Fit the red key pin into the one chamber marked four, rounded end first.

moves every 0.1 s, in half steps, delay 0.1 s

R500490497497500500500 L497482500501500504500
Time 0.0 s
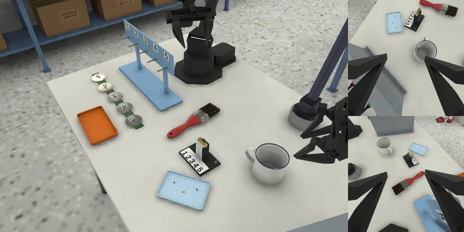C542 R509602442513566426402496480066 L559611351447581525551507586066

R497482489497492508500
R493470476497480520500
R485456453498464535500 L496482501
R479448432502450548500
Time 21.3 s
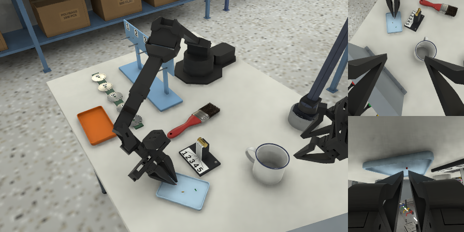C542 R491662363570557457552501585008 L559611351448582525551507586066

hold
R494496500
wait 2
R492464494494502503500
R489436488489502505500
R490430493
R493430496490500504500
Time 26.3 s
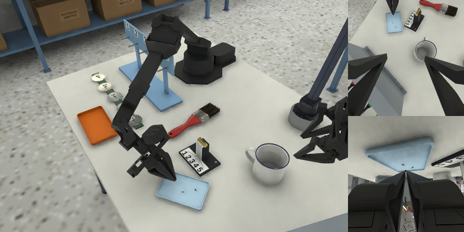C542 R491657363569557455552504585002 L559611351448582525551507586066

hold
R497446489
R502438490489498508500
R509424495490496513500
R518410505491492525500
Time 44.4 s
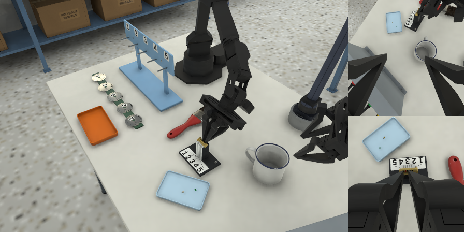C542 R512649390458586472443500582008 L558611351448582525551507586066

R516398496492500500500
R524386502494500500500
R531380506
R532382511492496497500
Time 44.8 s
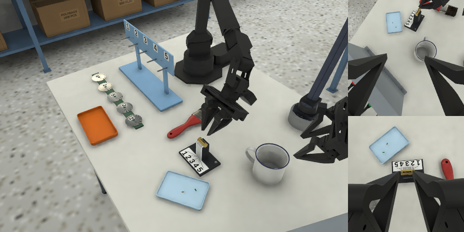C542 R513640391457586472444499583028 L558611351448582525551507586066

R528398509
R523414506489496497500
R514434500
hold
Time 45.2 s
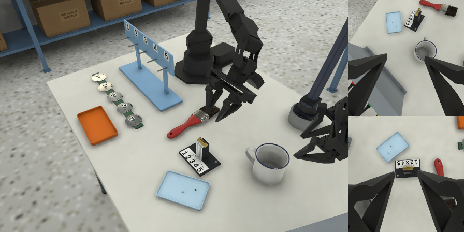C542 R517628393458586472443499582040 L558611351448582525551507586066

hold
R506462494
hold
hold
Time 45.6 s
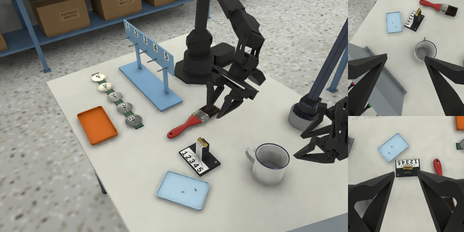C542 R518627394458586471443500582040 L558611351448582525551507586066

hold
hold
hold
hold
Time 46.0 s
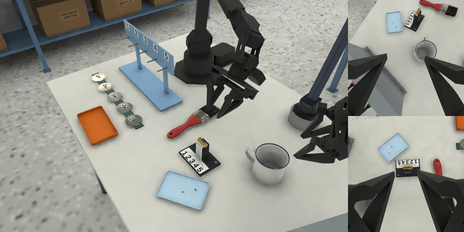C542 R518626394458586471443500582040 L558611351448582525551507586066

hold
hold
hold
hold
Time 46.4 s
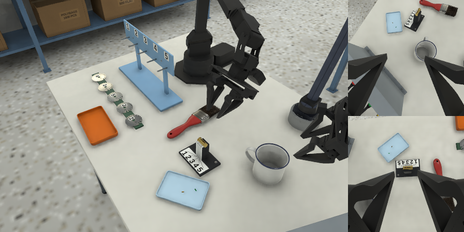C542 R518626394458586471443500582040 L558611351448582525551507586066

done
